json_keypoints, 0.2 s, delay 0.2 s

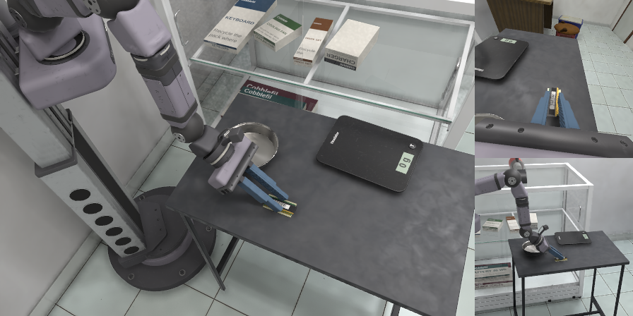R 402 -434 21, 50 -55 -66, -74 -67 0, 21. Camera 257 -838 787, 10 59 -80, 93 -34 -13
{"arm": {"points": [341.3, -367.9, 100.3, 417.1, -420.1, 20.6, 386.5, -448.0, 20.6]}}

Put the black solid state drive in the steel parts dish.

{"arm": {"points": [337.9, -346.7, 142.0, 414.3, -397.6, 62.3, 386.7, -424.3, 62.3]}}
